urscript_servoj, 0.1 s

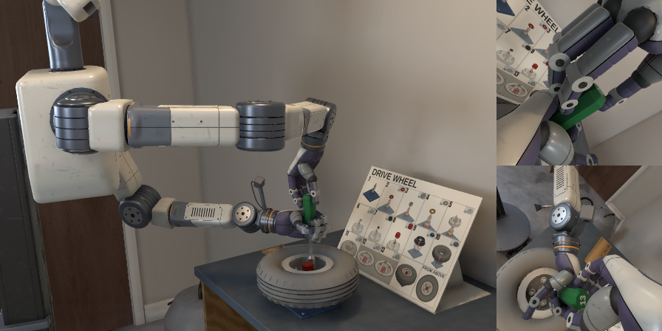R joints 86 18 -93 70 103 -76 -60, 586 -48 1108, 11 -33 -94, -31 89 -35, 39, tips 15 19 124, 21 74 125, 3 74 125, -13 74 122, -28 76 109. L joints 19 6 -39 80 51 -5 57, 602 -106 1053, 23 -97 -3, -97 -23 6, 11, tips 15 -7 125, 19 -32 83, 6 -33 82, -9 -30 79, -18 -32 71. Torso joints 880. Base. Camera 85 -1429 1562, 24 94 -24, 96 -26 -6
servoj([1.5079, 0.3146, -1.6311, 1.2205, 1.7948, -1.3201, -1.0392]) # right
rq_move(150) # right
set_thumb([0.015, 0.019, 0.124]) # right
set_index([0.021, 0.074, 0.125]) # right
set_middle([0.003, 0.074, 0.125]) # right
set_ring([-0.013, 0.074, 0.122]) # right
set_little([-0.028, 0.076, 0.109]) # right
servoj([0.3262, 0.0967, -0.6757, 1.3885, 0.8829, -0.0933, 0.9874]) # left
rq_move(227) # left
set_thumb([0.015, -0.007, 0.125]) # left
set_index([0.019, -0.032, 0.083]) # left
set_middle([0.006, -0.033, 0.082]) # left
set_ring([-0.009, -0.030, 0.079]) # left
set_little([-0.018, -0.032, 0.071]) # left
set_torso([0.880])
set_base([0.000, 0.000, 0.0000])

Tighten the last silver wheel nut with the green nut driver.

servoj([1.5018, 0.2565, -1.6181, 1.1424, 1.8316, -1.4794, -1.5653]) # right
rq_move(149) # right
set_middle([0.004, 0.074, 0.125]) # right
servoj([0.3241, 0.0946, -0.6713, 1.3918, 0.8802, -0.0978, 0.9867]) # left
set_ring([-0.009, -0.031, 0.077]) # left
set_little([-0.018, -0.033, 0.072]) # left
set_torso([0.879])
set_base([0.000, 0.000, -0.0001])
